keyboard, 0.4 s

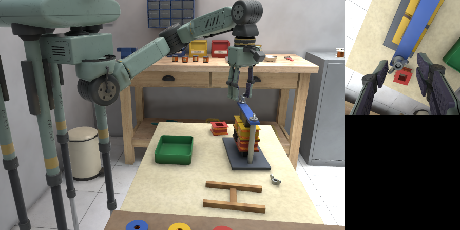R 218 248 903, 0 100 0, -91 0 -41, 48. Base. Camera 429, 0 33 94, 100 1 0

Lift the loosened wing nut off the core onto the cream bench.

> d4 f2 w3 e7 x8
